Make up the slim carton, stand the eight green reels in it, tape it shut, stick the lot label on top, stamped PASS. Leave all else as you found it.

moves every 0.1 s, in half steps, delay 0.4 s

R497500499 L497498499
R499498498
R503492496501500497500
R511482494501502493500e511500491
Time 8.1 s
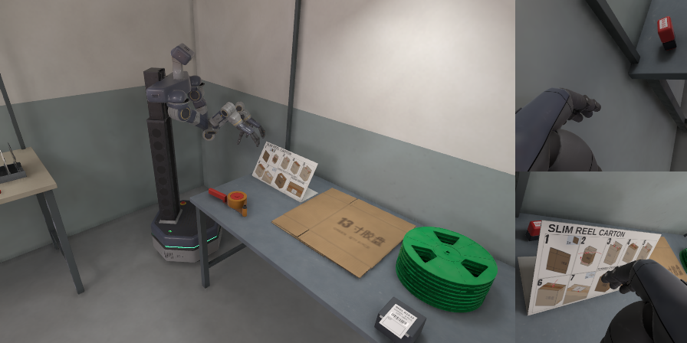C527 R492679696500600500600500495096t515488623i521606624m504606625r487607622l472604602e431671745 L502705790500600500400500505096t515512623i521394624m504394625r487393622l472396602e418704798

R520472491502502487500e516504484
R529460486502502483500e523504480
R533450482502504478500e529502475
R537440480500504475500e534502466
R540428478501504472500e537504459
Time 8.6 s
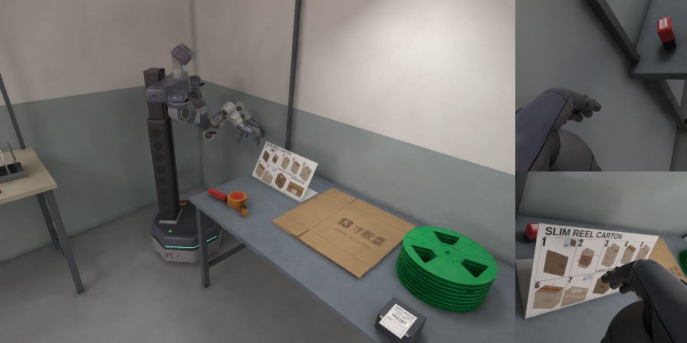C527 R493677695502600500600498495096t515488623i521606624m504606625r487607622l472604602e432671744 L502705790500600500400500505096t515512623i521394624m504394625r487393622l472396602e418704798

R542420477501502470500e542502452
R539414476499500469500e543504445
R536408478498500467500e542504436
R532406480496498468500e540504428
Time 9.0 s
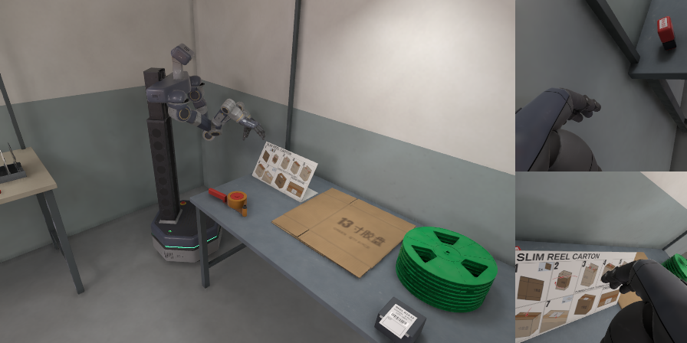C527 R501667691518598501598483493096t515488623i521606624m504606625r487607622l472604602e438672738 L502705790500600500400500505096t515512623i521394624m504394625r487393622l472396602e418704798

R527410483495496471500e538504420
R523416487494494473500e532504414
R517424493494492476500e527504408
R512438498491490480500e519504403
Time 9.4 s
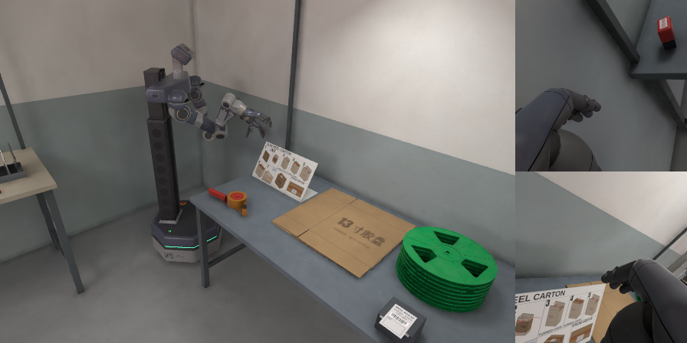C527 R512645686542591499590458492096t515488623i521606624m504606625r487607622l472604602e450672722 L502705790500600500400500505096t515512623i521394624m504394625r487393622l472396602e418704798

R513454502490488485500e511504400
R509470504492488493500e503502398
R507488505493488499500e495500395
R506506506494488506500e487500398
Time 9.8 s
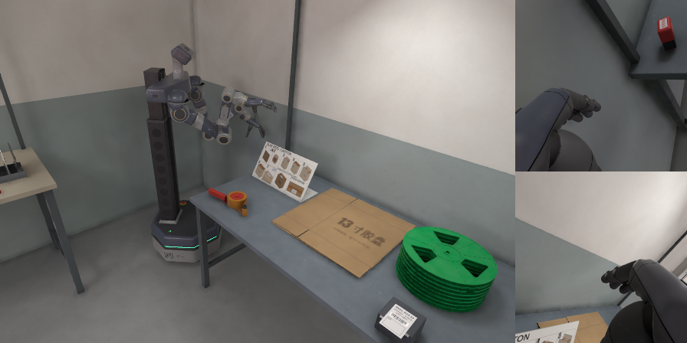C527 R518629684557582497582443498096t515488623i521606624m504606625r487607622l472604602e455672707 L502705790500600500400500505096t515512623i521394624m504394625r487393622l472396602e418704798

R505524504497490511500e479496400
R502538499501494515500e470498405
R499552494503496519500e464496410
R497560490505498522500e460494415
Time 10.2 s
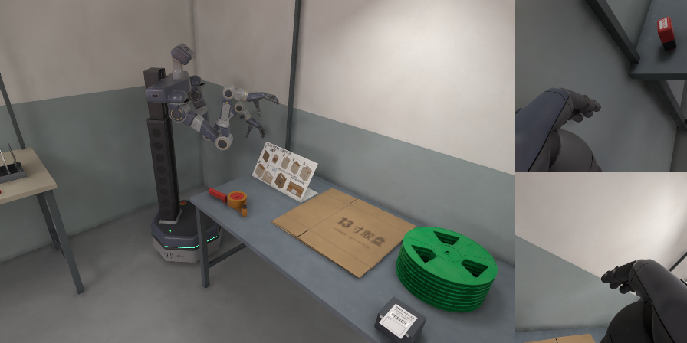C527 R521622685561579496579439511096t515488623i521606624m504606625r487607622l472604602e455672679 L502705790500600500400500505096t515512623i521394624m504394625r487393622l472396602e418704798

R492566486507500526500e458492423
R487572480508504527500e455490431
R483572477511506528500e455492438
R482570476511506528500e457490446 L498500501
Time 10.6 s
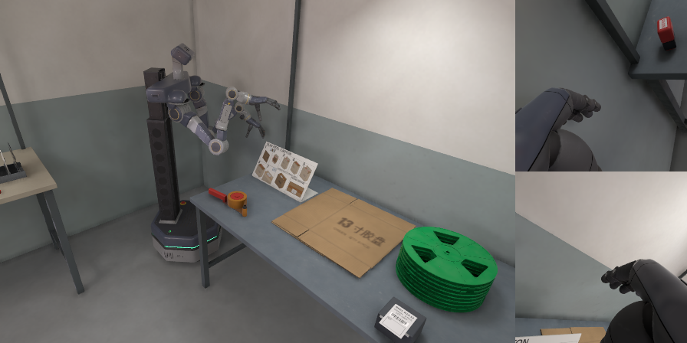C527 R521632684551586499585450514096t515488623i521606624m504606625r487607622l472604602e447671659 L502705790500600500400500505096t515512623i521394624m504394625r487393622l472396602e418704798

R479568475510508526500e457492455
R478562476511510524500e461494462
R477554479511510519500e465494469
R480544481509508516500e470494475
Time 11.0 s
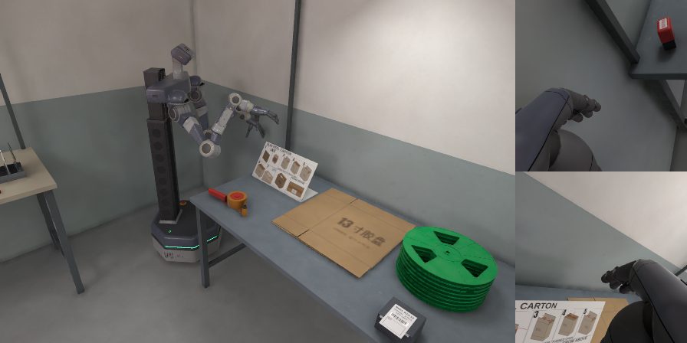C527 R518647680534594504594466509096t515488623i521606624m504606625r487607622l472604602e440670648 L502705790500600500400500505096t515512623i521394624m504394625r487393622l472396602e418704798

R483534486506506515500e479492482
R486524492504506511500e486494487
R491512496503504505500e492496493
R495504498
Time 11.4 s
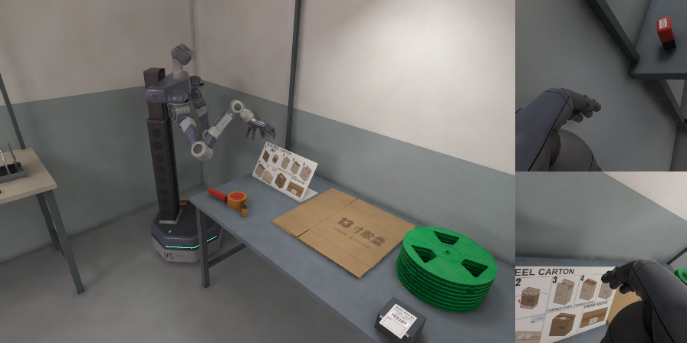C527 R513662675516598511599484499096t515488623i521606624m504606625r487607622l472604602e429668638 L502705790500600500400500505096t515512623i521394624m504394625r487393622l472396602e418704798

hold
hold
hold
hold
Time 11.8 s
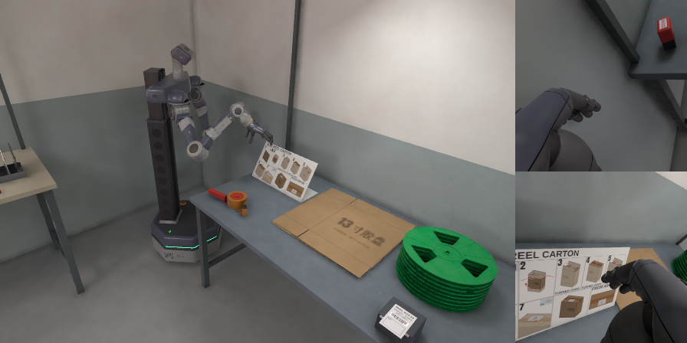C527 R510667673510599514599491495096t515488623i521606624m504606625r487607622l472604602e426668636 L502705790500600500400500505096t515512623i521394624m504394625r487393622l472396602e418704798

hold
R496496502
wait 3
L506494490496496500500t500494501i500506501m500507500r500507500l500505503
L517486472489490501500t500489501i500512501m500512500r500512500l500509505
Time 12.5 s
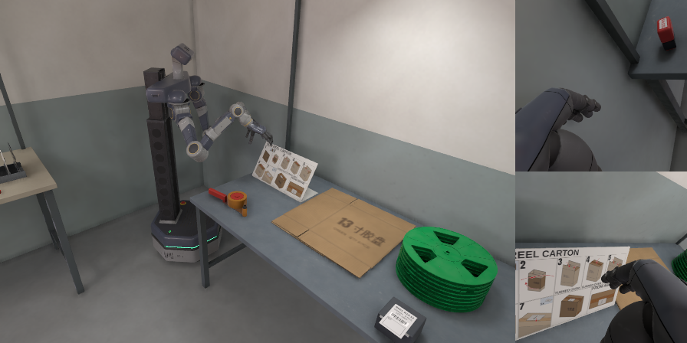C527 R510667673510599514599491495096t515488623i521606624m504606625r487607622l472604602e426668636 L502705790500600500400500505096t515512623i521394624m504394625r487393622l472396602e418704798

L532478450481482503500t500488501i500513501m500512500r500512500l501509504
L544470430474474503500t500487500i500512500m500512500r500512500l501510504
L551464419470470503500t500488500i500511500m500512500r500512500l500508503
L553460414468468504500t500488500i500511500m500512500r500512500l500511502
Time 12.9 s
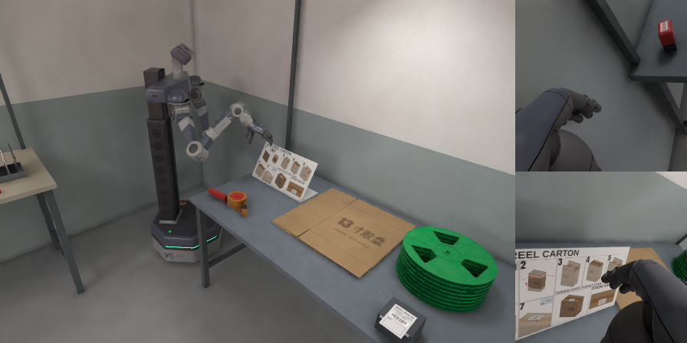C527 R510667673510599514599491495096t515488623i521606624m504606625r487607622l472604602e426668636 L504703787500600496400500501090t515506624i521401626m504400625r487400622l472400605e421703798

L553460414468468504500t500488500i500511500m500512500r500512500l500513501
L553462414468468504500t500496500i500501500m500501500r500505500l500506500
L553462414468468504500t501487498i500506499m500503499r500505500l500504500
L553462414467468502500t500497500i500503500m500503500
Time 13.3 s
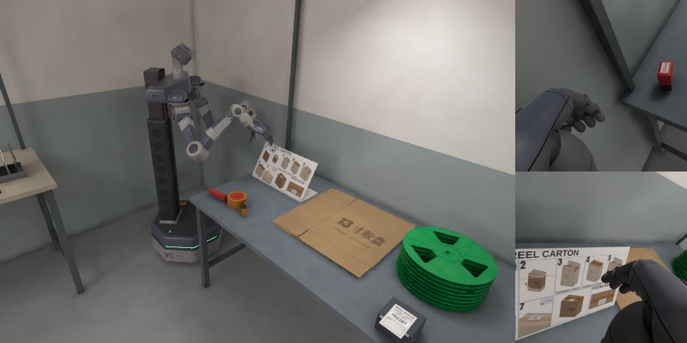C527 R510667673510599514599491495096t515488623i521606624m504606625r487607622l472604602e426668636 L515696769499597475402494480060t515491624i521416626m504416625r488415622l472412609e433698792

L552462412467466502500t500499500i500502500m500501500
L552462412466466505500t500490499i500507500m500505500
L550462413466468505500t500501500i500501500m500502500
L551462415467468502500
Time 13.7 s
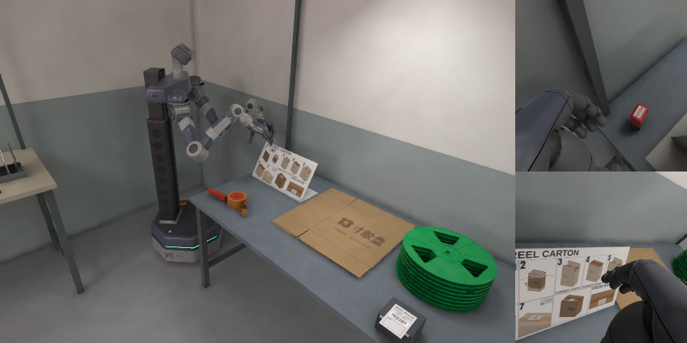C527 R510667673510599514599491495096t515488623i521606624m504606625r487607622l472604602e426668636 L527688749505588453410483460042t516480624i521423625m504421625r488423622l472421610e444689782

L549464418470468503500i500497500
L544468426471470502500
L531476444478478501500
L518484467487486501500
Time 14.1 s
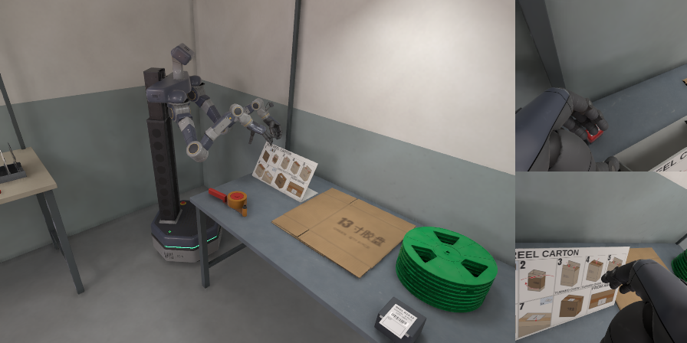C527 R510667673510599514599491495096t515488623i521606624m504606625r487607622l472604602e426668636 L539679728516574435423468445039t515479624i521426625m504424625r488423622l472421610e450679771

L509492488494494501500
L502496499
hold
hold
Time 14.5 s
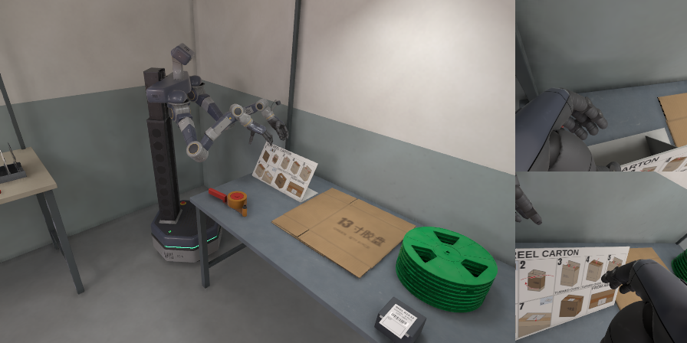C527 R510667673510599514599491495096t515488623i521606624m504606625r487607622l472604602e426668636 L547674714526563427433457439042t515482624i521424625m504424625r488424622l472421610e453670763

hold
hold
L496498505
hold
hold
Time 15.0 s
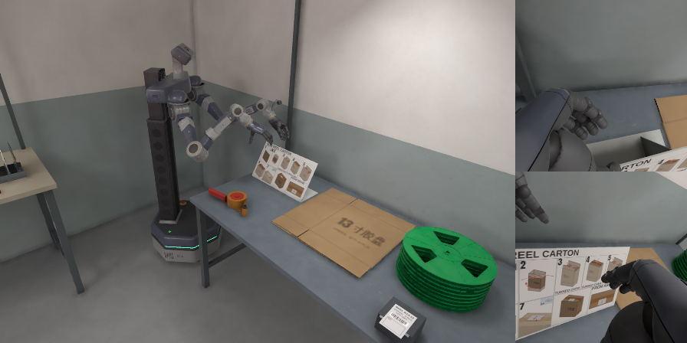C527 R510667673510599514599491495096t515488623i521606624m504606625r487607622l472604602e426668636 L548673714526563426434456439042t515482624i521424625m504424625r488424622l472421610e454669763

hold
L495506498t500498500i500501500r500502500l500502500
L489518492t500493500i500504500m500502500
L481536486t500498500i500501500m500501500
L476548481t500494499i500504499m500503499r500504500l500504500
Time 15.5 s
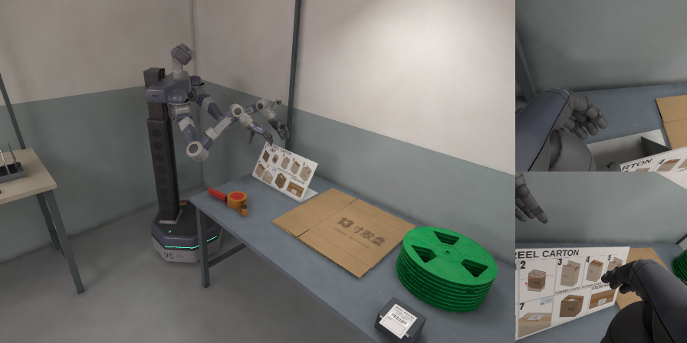C527 R510667673510599514599491495096t515488623i521606624m504606625r487607622l472604602e426668636 L547673714526563427434456439042t515482624i521424625m504424625r488424622l472421610e453669763

L475550480t500501500i500501500m499500500
L478548480t500494499i500504500m500501500
L481542486t500501501i500501501m500502501
L482536487t500498500i500501500m500501500r500503500l500503500
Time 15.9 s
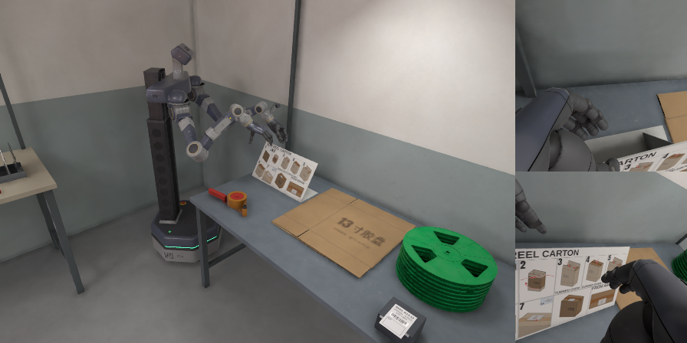C527 R510667673510599514599491495096t515488623i521606624m504606625r487607622l472604602e426668636 L544681711526563427434456439036t515478624i521427625m504426625r488426622l472424610e450674763

L485528490t500492499i500504499m500503500r500504500l500504500
L489520492t500497500i500506500m500505500r500505500l500504500
L492510498t500498500i500504500r500505500l500505500
L496502500t500499501i500503500m500505500r500505500l500505500
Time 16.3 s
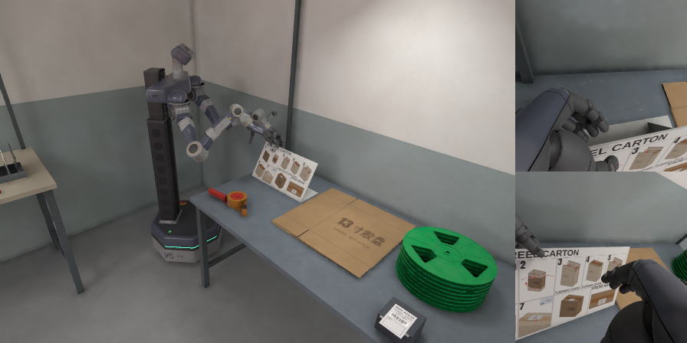C527 R510667673510599514599491495096t515488623i521606624m504606625r487607622l472604602e426668636 L541689707526563427434456439032t515475624i521429626m504427625r488429622l472427610e446678763

Li500505500m500505500r500505500l500506500
Lt500498500m500505500r500505500l500506500
Lt500496500i500504500m500505500r500505500l500506500
Li500505500m500505500r500505500l500506500
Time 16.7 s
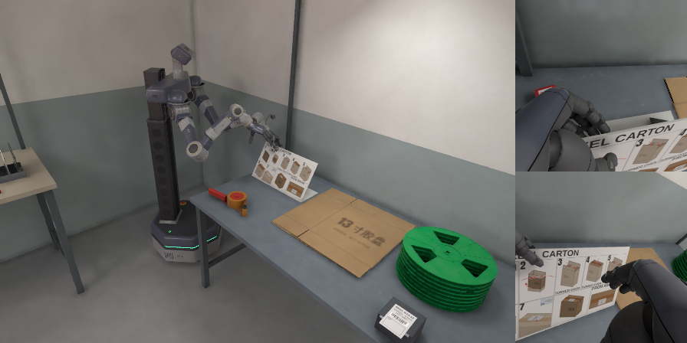C527 R510667673510599514599491495096t515488623i521606624m504606625r487607622l472604602e426668636 L539693706526563427434456439022t515471624i521435625m504433625r488436622l472433610e444680763

Lt499497500i500505500m500505500r500505500l501507499
Lt499496500i500505500m500505500r500505500l501506499
Lt500496500i500505500m500505500r500505500
Lt500496500i500505500m500505500r500504500l500502500
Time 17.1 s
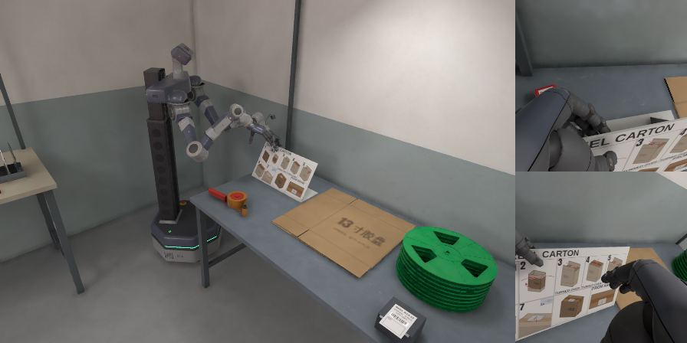C527 R510667673510599514599491495096t515488623i521606624m504606625r487607622l472604602e426668636 L539693706526563427434456439013t516467624i521440625m504439625r488442622l472441610e444680763

Lt500496500i500505500m500505500
Lt500496500m500504500
Lt501494498i500504498m500501499r500504500l500503500
Lt501487495i499507497m500502498
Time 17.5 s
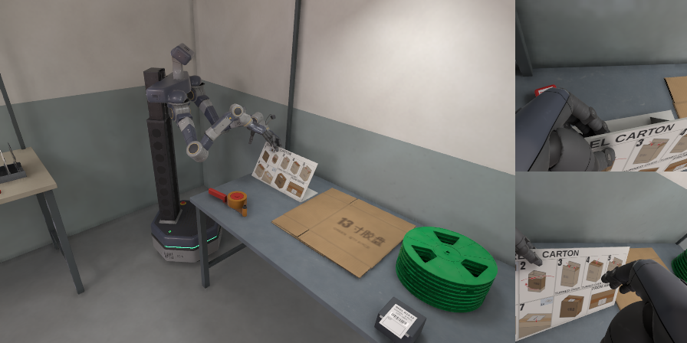C527 R510667673510599514599491495096t515488623i521606624m504606625r487607622l472604602e426668636 L539693706526563427434456439004t515464624i521445626m504444625r488447622l473447609e444680763

Lt502480491i499511495m500504497r501504498
L495498507t502481492r501505498
L491498512t502481492i499511495m501504498l500502500
L484498520t502481493r500504498l501501500
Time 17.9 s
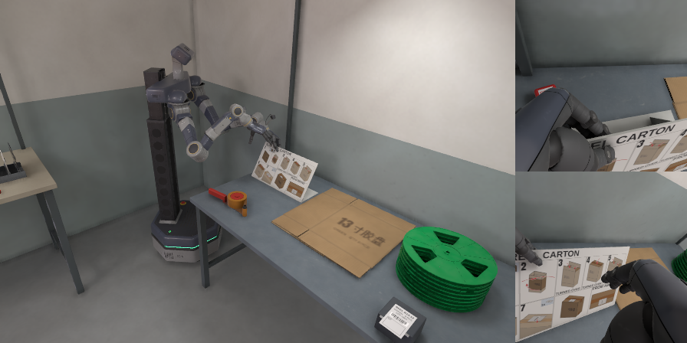C527 R510667673510599514599491495096t515488623i521606624m504606625r487607622l472604602e426668636 L539693706526563427434456439000t515462625i521448626m504448625r487449622l472448609e444680763

L476498527r501504498
L467498536r501504498l501501500
L460498543
L455498547
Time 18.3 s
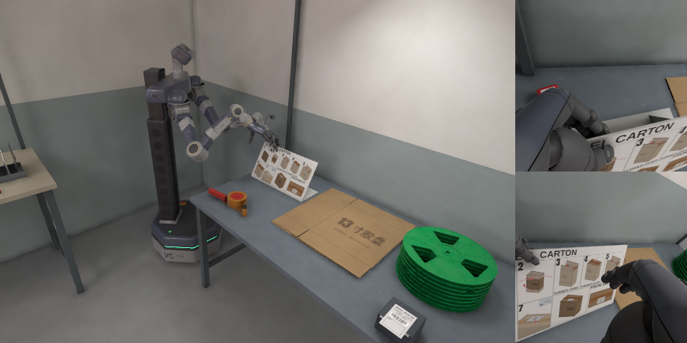C527 R510667673510599514599491495096t515488623i521606624m504606625r487607622l472604602e426668636 L538694707526563427434456439000t515461624i521448625m504448625r487450623l472450609e443681764

L456498549
L456500549
L456500549
L457500546
